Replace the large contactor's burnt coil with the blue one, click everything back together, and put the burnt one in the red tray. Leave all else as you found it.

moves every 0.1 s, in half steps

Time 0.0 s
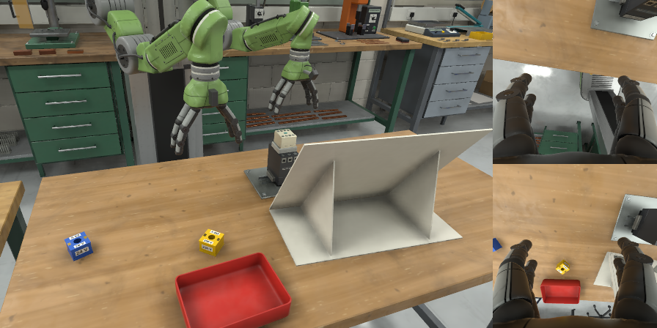C532 R478593427500600500590500544126t518426647i518574647m482574647r482426647e429556480 L541600508500600500410500456126t518574647i518426647m482426647r482574647e485555558

R498498501 L498498501t500499500i500501500m500501500r500499500
R501500502498502500500t500506500i500494500m500494500r500506500 L505492489t500494500i500506500m500506500r500494500
R505504505495504497500t500512500i500489500m500489500r500511500 L516484471500502500500t500488500i500512500m500512500r500488500
R509506506491506496500t500511500i500489500m500489500r500511500 L523474450500504500500t500489500i500512500m500512500r500488500
R512510509489506495500t500509499i500489499m500489499r500511499 L526466430500504500500t500491500i500511500m500511500r500489500
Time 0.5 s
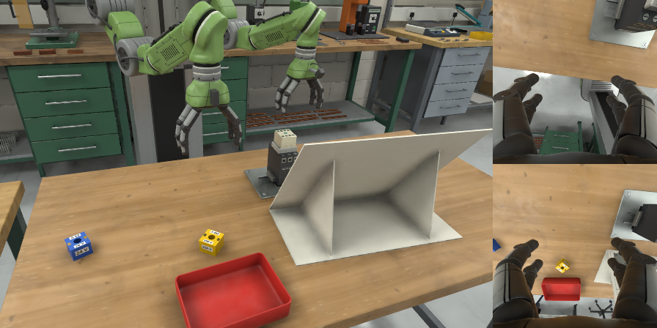C532 R480594427502600495591500541109t518438647i518562647m482562647r482438647e429558481 L545596500500600500410500457108t518562647i518438647m482438647r482562647e490554553

R516510510485508494500t500506500i500489500m500489500r500511500 L519462416500506500500t500494500i500504500m500504500r500496500
R518512511484510492500t500505500i500489500m500489500r500511500 L506466409498506500500t500495500i500504500m500504500r500496500
R517512513485510492500t500506500i500488500m500488500r500512500 L489472411498506500500t500501501i500508501m500508501r500492501
R514510512487510495500t500507500i500489500m500489500r500511500 L476478416498506500500t500489502i500528500m500528500r500472500
R510508509488508497500t500508500i500496500m500496500r500504500 L463484418498506500500t500500499i500501500m500501500r500499500
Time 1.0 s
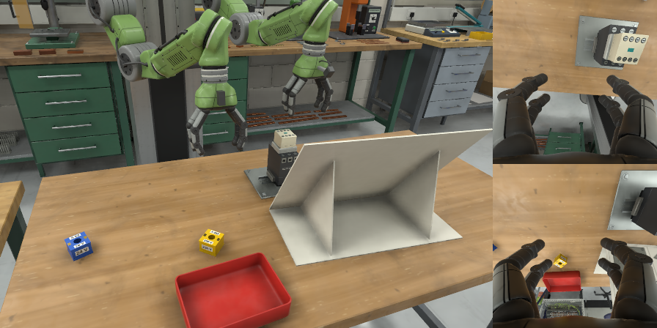C532 R485597429506598482594500533082t518448647i518546647m482546647r482454647e427563488 L544589476500600501407500463081t518553648i518456648m482456648r482544648e501547538

R507504506493504496500t500508500i500495500m500495500r500505500 L453492424498506500500t500491500i500508500m500508500r500492500
R503502505497502497500t500508500 L448496429498506500500t500504498i500486499m500486499r500514499
Rt500501500i500493500m500493500r500507500 L445498433498506500500
Rt500512499i500475496m500475496r500525496 L451498442498506500500
Rt500502500i500499500m500499500r500501500 L461498457498504500500
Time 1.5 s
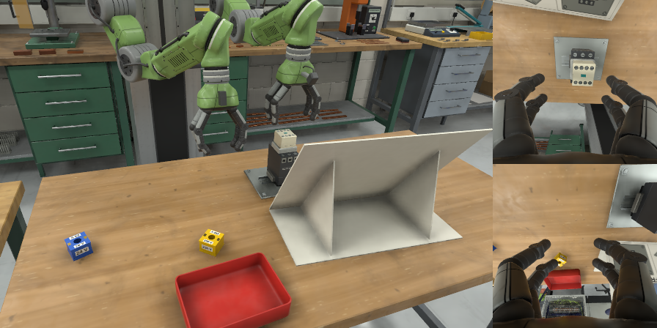C532 R486598430507598479595500532056t518459646i518531646m482531646r482469646e426564489 L531589458500600501405500468095t518556646i518445647m482445647r482555647e500543527

Rt500508499i500494499m500494499r500506499 L477498476
Rt500497500i500513501m500513501r500487501 L490498491
hold
hold
hold
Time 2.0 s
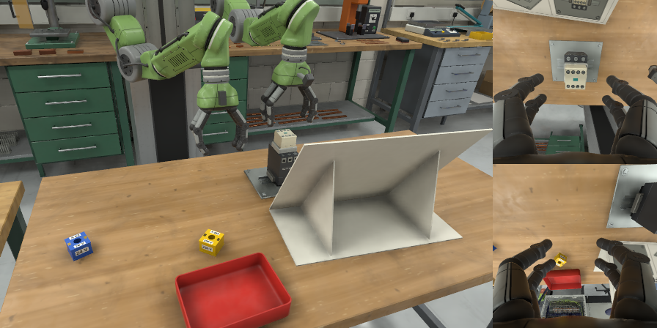C532 R486598430507598479595500532068t518458646i518542646m482542646r482458646e426564489 L529588456500600500405500468095t518556646i518444647m482444647r482556647e500543525

hold
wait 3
R497498503 L499498504
hold
L497498503
R498498501
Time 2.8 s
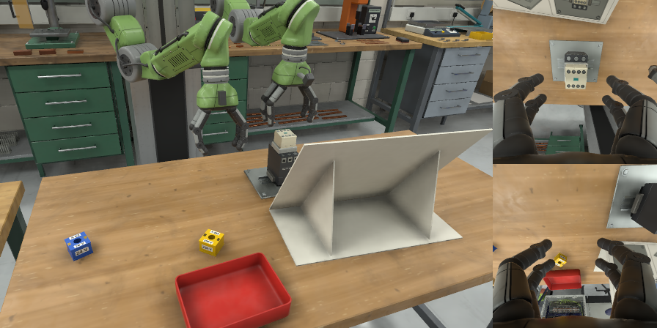C532 R486598430507598479595500532068t518458646i518542646m482542646r482458646e426564489 L529588456500600500405500468095t518556646i518444647m482444647r482556647e500543526

L498498501
Lt500498500
L498510501t500492500i500504500m500504500r500496500
L498530501t500493500
L496546501t500496500i500504500m500504500r500496500
L496554499i500505500m500505500r500495500
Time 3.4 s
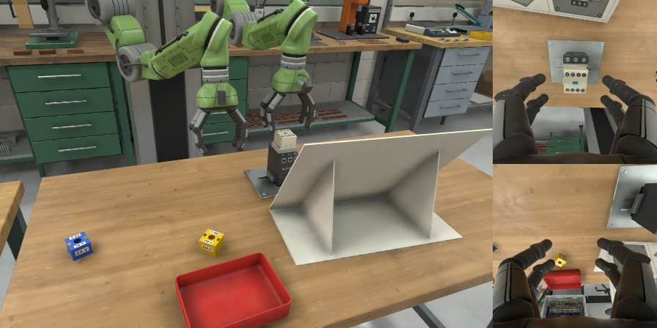C532 R486598430507598479595500532068t518458646i518542646m482542646r482458646e426564489 L529594456500600500405500468085t518549646i518448647m482448647r482552647e500546526

Re500498498 L496556499498502500500e500532502
L498556501t500499500i500505500m500505500r500495500e499530504
Re502500499 L497554503t500498500i500505500m500505500r500495500e499526504
L497552503i500505500m500505500r500495500e500522502
Re502500499 L498546501t500497500i500505500m500505500r500495500e500518500
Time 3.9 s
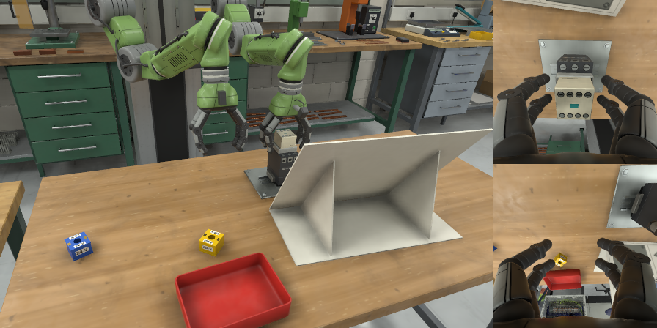C532 R486598430507598479595500532068t518458646i518542646m482542646r482458646e426565489 L528610456500600500405500469077t518548646i518454647m482454647r482545647e499553527

L498538501t500497500i500505500m500505500r500495500
L498524501t500497500i500505500m500505500r500495500
L500510502t500496500i500505500m500505500r500495500
L500500502500500500500t500495500i500505500m500505500r500495500
Lt500495500i500505500m500505500r500495500
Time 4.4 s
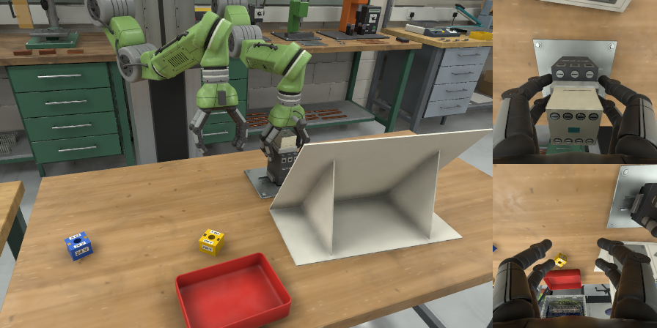C532 R486598430507598479595500532068t518458646i518542646m482542646r482458646e426565489 L528616456500600500405500469065t518542646i518461647m482461647r482539647e499555527

L498498501t500495500i500505500m500505500r500495500
Lt500495500i500505500m500505500r500495500
Lt500495500i500501500m500501500r500495500
Lt500495500r500499500
Lt500495500
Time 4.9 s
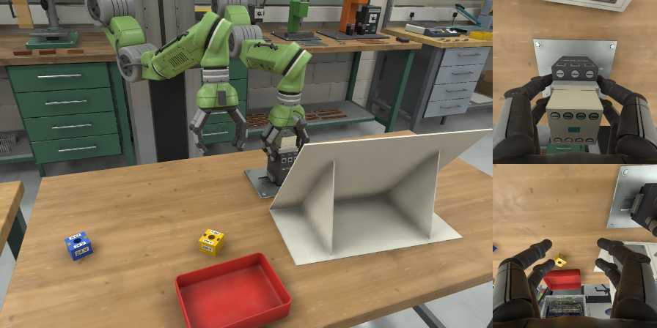C532 R486598430507598479595500532068t518458646i518542646m482542646r482458646e426565489 L528616456500600500405500469054t518534646i518464647m482464647r482534647e499555527

Lt500495500
Lt500493499i500512498m500512498r500488498
Lt500481495i500531491m500531491r500470491
Lt500469488i500547480m500547480r500455480
Lt500466486i500549477m500549477r500453477
L498494501i500548478m500548478
L498486501t500467487
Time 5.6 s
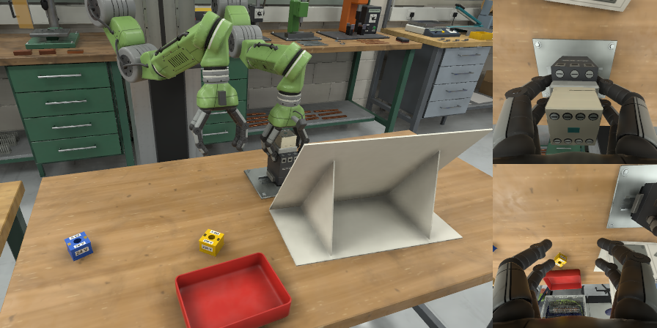C532 R486598430507598479595500532068t518458646i518542646m482542646r482458646e426565489 L528616456500600500405500469049t518531646i518466646m482466646r482531646e499555527

L498478501
L498468501
L498450501
L497444503
L500440500
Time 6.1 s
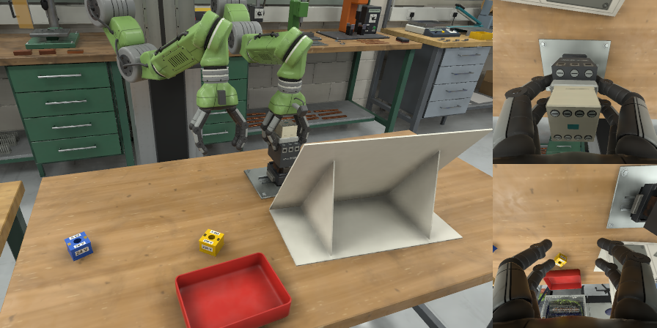C532 R486598430507598479595500532068t518458646i518542646m482542646r482458646e426565489 L528606456500600500405500469049t518531646i518466646m482466646r482531646e499552527

L500446500
L500464500
L500482500
hold
hold
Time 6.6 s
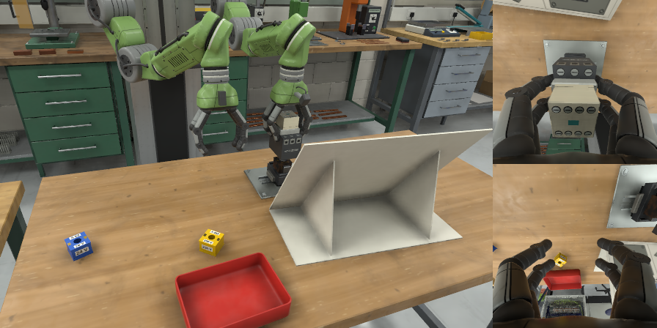C532 R486598430507598479595500532068t518458646i518542646m482542646r482458646e426565489 L528600456500600500405500469049t518531646i518466646m482466646r482531646e499549527

L503486519
R503498505 L512480542
R519502515e504496499 L526486568e496512542
R538506528e519492505 L539498584
R560508540e532492506 L555516584e497508528
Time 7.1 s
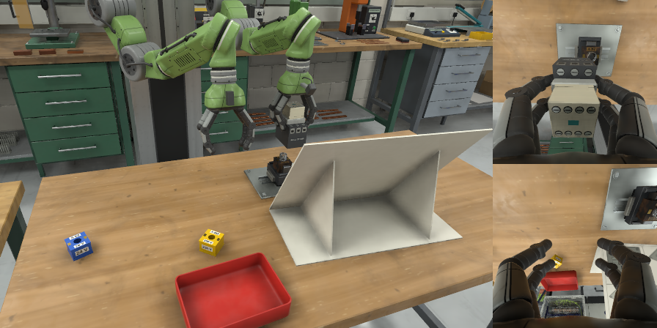C532 R492599434507598479595500531068t518458646i518542646m482542646r482458646e428564490 L535599471500600499405500469049t518531646i518466646m482466646r482531646e498551536

R577510548498500500500 L566532574
R584514552 L573544562
R585514554 L576550550
R581518553 L574552541
R576520550 L567550535
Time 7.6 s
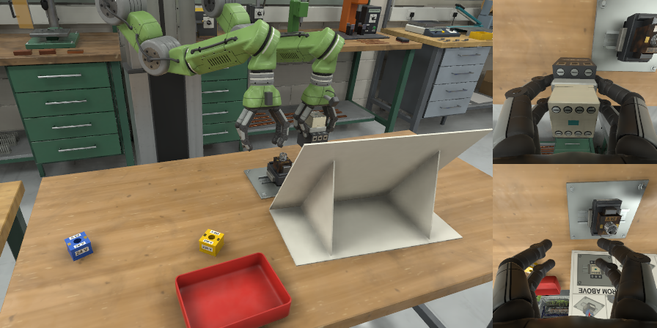C532 R515604448506597478595501531068t518458646i518542646m482542646r482458646e441560492 L556612485499600500405499469049t518531646i518466646m482466646r482531646e502555540

R569526546 L551538527
R562532542 L534524519
R546532532 L516510510
R526526521e514490501 Le502512499
R510514509e508490502
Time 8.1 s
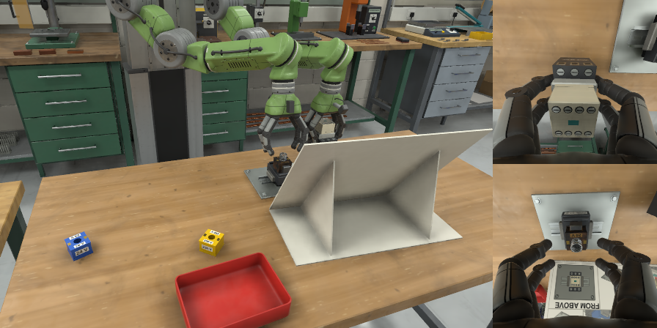C532 R528612456506597478595501531068t518458646i518542646m482542646r482458646e450555494 L563618488500600500405500469049t518531646i518466646m482466646r482531646e505558540

Re502494499 L496494499
hold
hold
hold
hold
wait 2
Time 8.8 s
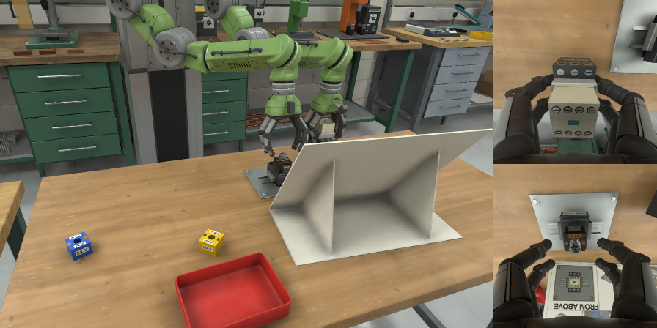C532 R528612456507597479595500532068t518458646i518542646m482542646r482458646e450554494 L563618488500600500405500469049t518531646i518466646m482466646r482531646e505558540

hold
hold
R496498501 L496494501
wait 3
R496512501t500505500i500495500m500495500r500505500
R498526501500498500500
